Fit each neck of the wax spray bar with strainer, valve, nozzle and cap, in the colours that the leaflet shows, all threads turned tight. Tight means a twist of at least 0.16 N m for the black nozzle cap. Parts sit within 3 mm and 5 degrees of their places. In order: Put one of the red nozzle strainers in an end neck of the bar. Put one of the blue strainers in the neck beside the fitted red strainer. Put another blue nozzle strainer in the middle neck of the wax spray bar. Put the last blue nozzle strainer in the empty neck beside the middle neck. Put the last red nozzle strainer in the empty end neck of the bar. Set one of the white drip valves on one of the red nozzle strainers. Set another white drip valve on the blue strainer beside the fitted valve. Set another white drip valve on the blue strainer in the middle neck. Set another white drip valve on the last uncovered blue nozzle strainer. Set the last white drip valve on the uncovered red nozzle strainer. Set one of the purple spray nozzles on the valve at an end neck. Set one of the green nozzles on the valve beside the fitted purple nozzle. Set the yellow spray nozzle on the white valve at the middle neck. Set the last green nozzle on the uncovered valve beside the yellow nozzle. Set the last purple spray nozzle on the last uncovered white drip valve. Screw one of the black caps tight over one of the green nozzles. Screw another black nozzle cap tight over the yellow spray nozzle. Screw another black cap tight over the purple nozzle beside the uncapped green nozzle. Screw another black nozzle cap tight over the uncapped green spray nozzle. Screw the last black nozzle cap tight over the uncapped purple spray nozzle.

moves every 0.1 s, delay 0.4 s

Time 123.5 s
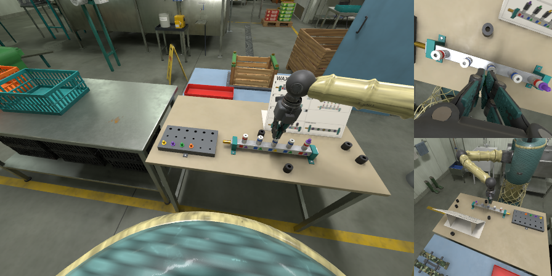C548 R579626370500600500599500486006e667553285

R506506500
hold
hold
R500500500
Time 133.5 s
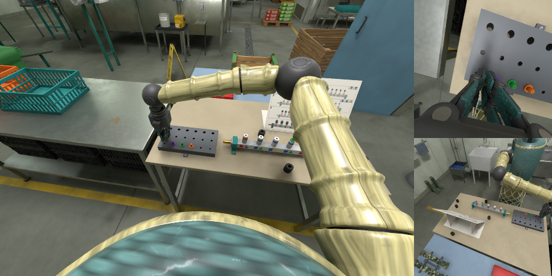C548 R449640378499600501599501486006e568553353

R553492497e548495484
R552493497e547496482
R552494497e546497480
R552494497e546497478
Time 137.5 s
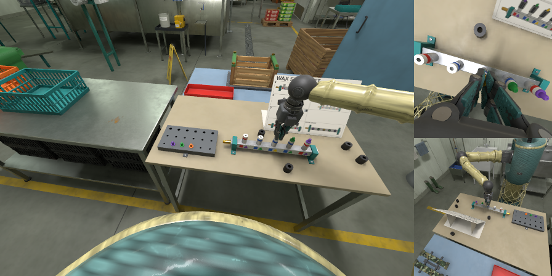C548 R579632373500600500599500486006e665556290

R499503500
hold
hold
hold
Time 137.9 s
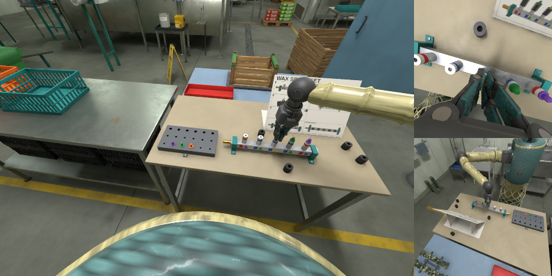C548 R579634373500600500599500486006e666556290

R500502500500500501522
hold
R499501500
hold
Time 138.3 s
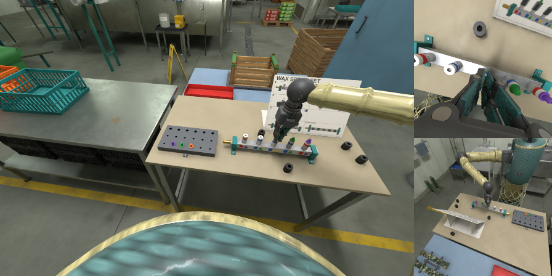C548 R579634373500600500599500486006e665556290

hold
hold
hold
hold
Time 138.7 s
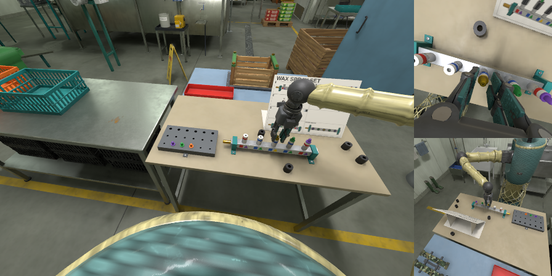C548 R579635373499600500599501486028e666557290

R500489500
R496479500
R478483500
R459492501500500499500
R450499502
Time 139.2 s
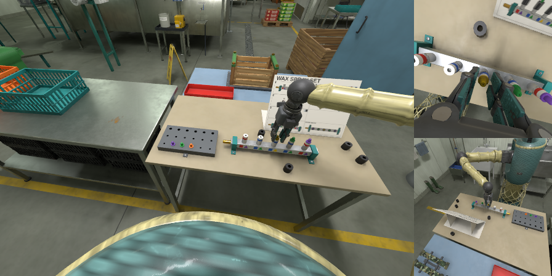C548 R579634373499600500599501486028e666556290

R448502502e475496535
R449503501
R450504501
R449505502
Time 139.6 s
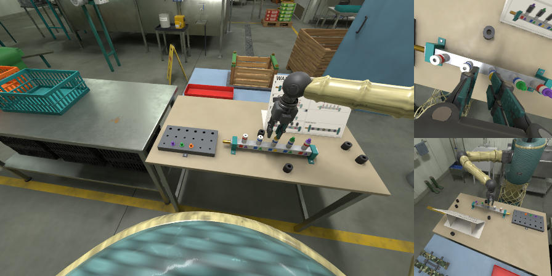C548 R567628373500600500599500486028e659551299

R448506502
R449505501e467502532
R450505501
R450506501
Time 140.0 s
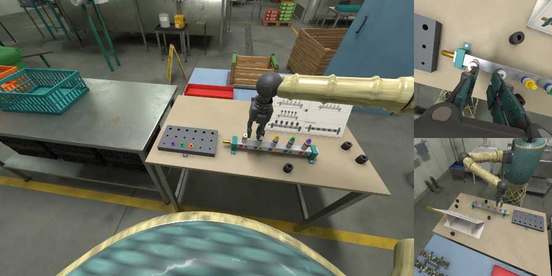C548 R544630373500600500599500486028e645549315

R449507502
R449507501
R450507501
R451507502e458506524
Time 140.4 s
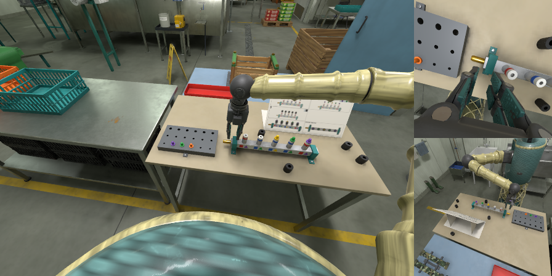C548 R521632374500600500599500486028e629549329

R450507502e459508522
R450508501
R450509501
R453510501
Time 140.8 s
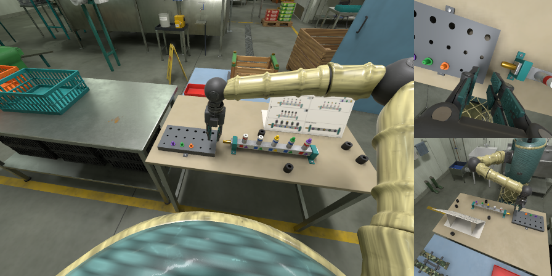C548 R499635374500600500599500486028e610550341

R457510501
R468510501
R480508501
R491505500
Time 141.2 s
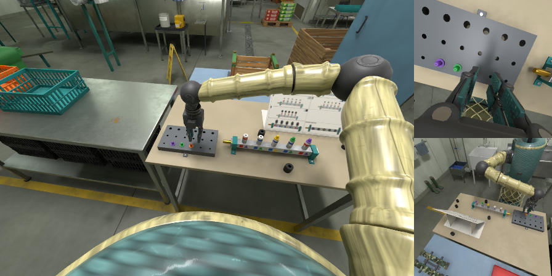C548 R477639374500600500599500486028e590552349

hold
hold
R500499500500500500500
hold
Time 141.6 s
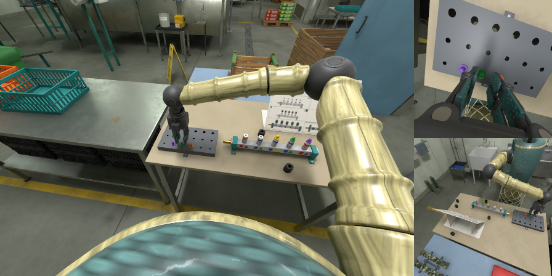C548 R464643375500600500599500486028e580555352

hold
hold
hold
R501500500
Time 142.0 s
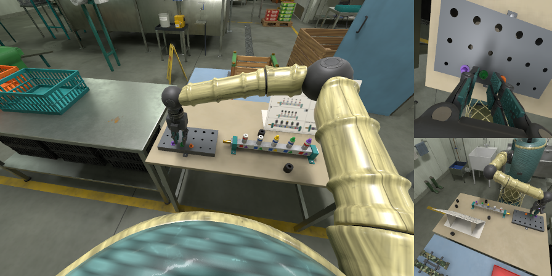C548 R464643375500600500599500486028e580555352

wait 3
R500508500
R500516500
R500517500
R500514500
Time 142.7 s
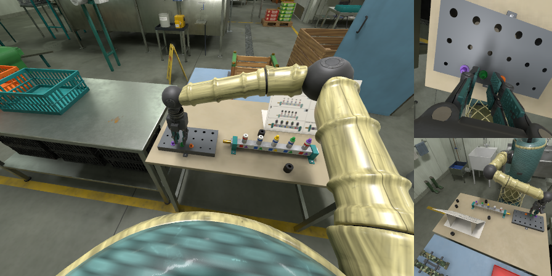C548 R464643375500600500599500486028e580555352

R500508500
R500503500
hold
R500500500500500500472
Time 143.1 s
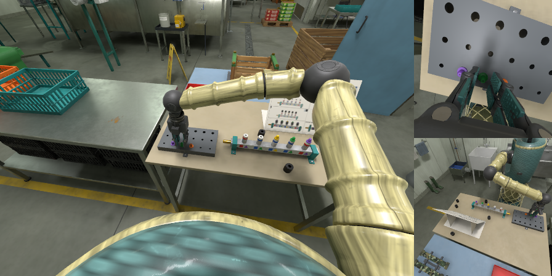C548 R464649375500600500599500486028e579558352

hold
hold
hold
hold
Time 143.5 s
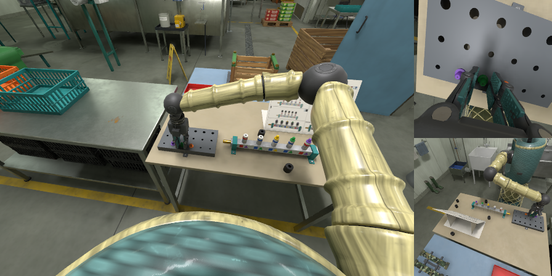C548 R464651375500600500599500486028e579559353

hold
hold
hold
R500493500
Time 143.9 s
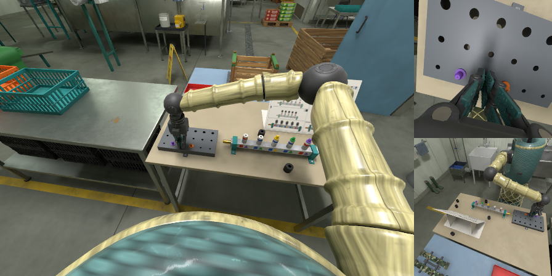C548 R464651375500600500599500486006e579559353

R502485499
R513476499e516490495
R527472499
R539474500
R545480499
R547485499
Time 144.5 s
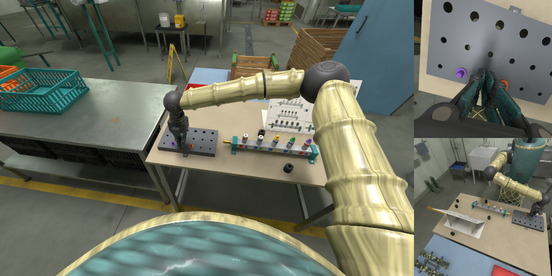C548 R466646375500600500599500486006e583556351

R547488500
R548490499
R549490499
R549491500e542499476
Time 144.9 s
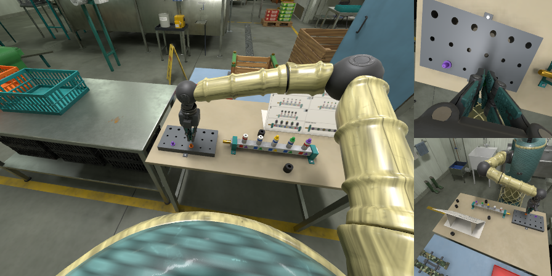C548 R483636375499600500599501486006e601550345

R548492500e541501475
R549494499e538500474
R549494499e538500472
R549495500
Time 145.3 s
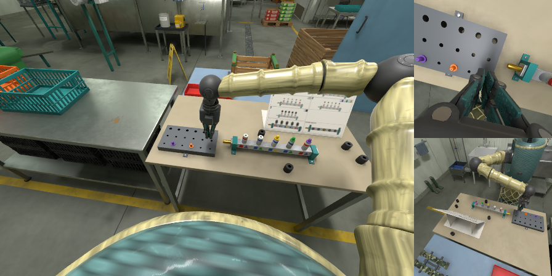C548 R505631375499600500599501486006e620548335

R549495500
R549497500
R548498499
R546501499
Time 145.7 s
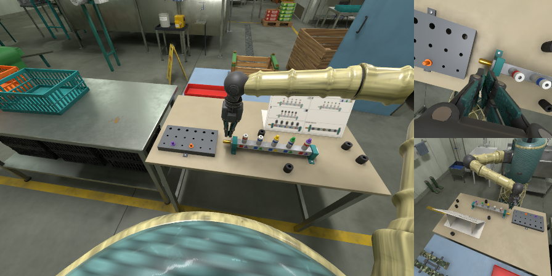C548 R527629375499600500599501486006e637548322

R542503500500500500500e525509473
R530505500
R518506500
R507504500
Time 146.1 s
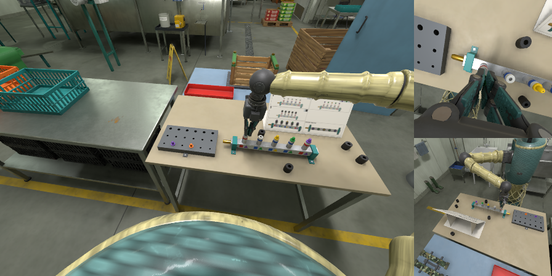C548 R549627375500600500599500486006e651549309

R501502500
R500500500
hold
hold
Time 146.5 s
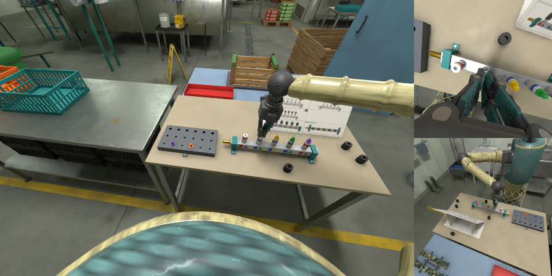C548 R561630375499600500599501486006e656552303

R499500500
hold
hold
hold
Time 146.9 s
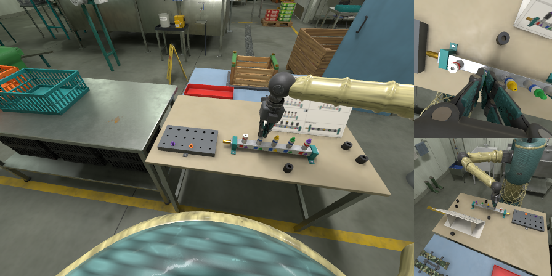C548 R561630375500600500599500486006e657552303

hold
hold
R499500500
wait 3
R499502500
R499504500
R500505500
R500504499
R500504499
R499504500
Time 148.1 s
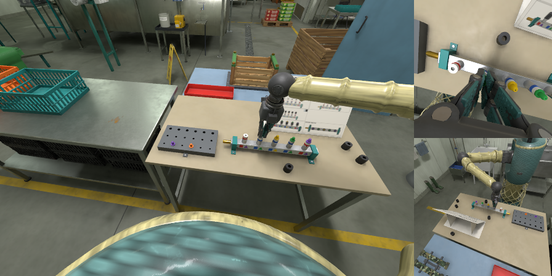C548 R561631376500600500599500486006e656553303

R499504500
R500503500
R500502500
R500500500
